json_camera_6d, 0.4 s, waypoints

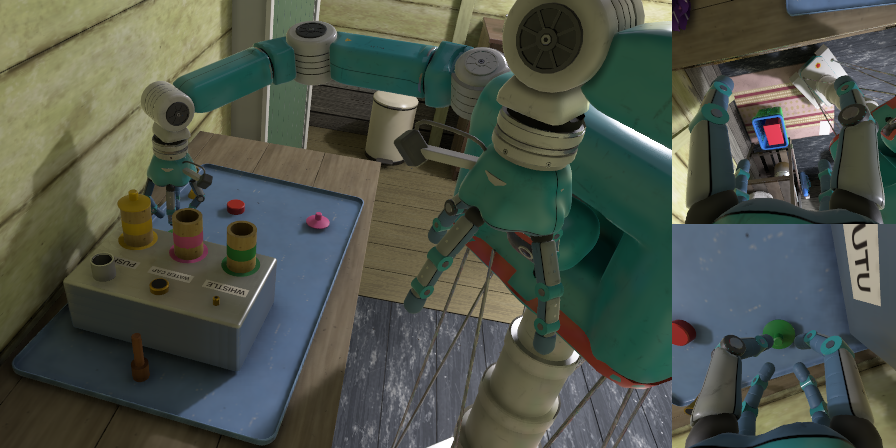R -305 -22 1040, -11 82 57, -98 -1 -18, 35, tips 0 -25 123, 25 0 123, 0 24 123, -24 0 123. L 129 49 478, -11 81 57, -44 -56 71, 126, tips 0 73 123, 73 0 123, 0 -73 123, -73 0 123. Base. Camera 679, 12 -82 -57
{"right": {"position": [-0.305, -0.022, 1.040], "rotation": [0.144, 0.578, -0.803, -0.983, -0.008, -0.183], "gripper": 0.035, "thumb": [0.000, -0.025, 0.123], "index": [0.025, 0.000, 0.123], "middle": [0.000, 0.024, 0.123], "ring": [-0.024, 0.000, 0.123]}, "left": {"position": [0.129, 0.049, 0.478], "rotation": [-0.892, 0.172, -0.418, -0.439, -0.555, 0.707], "gripper": 0.126, "thumb": [0.000, 0.073, 0.123], "index": [0.073, 0.000, 0.123], "middle": [0.000, -0.073, 0.123], "ring": [-0.073, 0.000, 0.123]}, "base": [0.000, 0.000, 0.000]}

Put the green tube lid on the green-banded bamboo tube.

{"right": {"position": [-0.305, -0.015, 1.053], "rotation": [0.145, 0.578, -0.803, -0.983, -0.009, -0.184], "gripper": 0.036, "thumb": [0.000, -0.025, 0.123], "index": [0.025, 0.000, 0.123], "middle": [0.000, 0.025, 0.123], "ring": [-0.024, 0.000, 0.123]}, "left": {"position": [0.130, 0.050, 0.478], "rotation": [-0.890, 0.170, -0.423, -0.442, -0.555, 0.705], "gripper": 0.126, "thumb": [0.000, 0.073, 0.123], "index": [0.073, 0.000, 0.123], "middle": [0.000, -0.073, 0.123], "ring": [-0.073, 0.000, 0.123]}, "base": [0.000, 0.000, 0.000]}
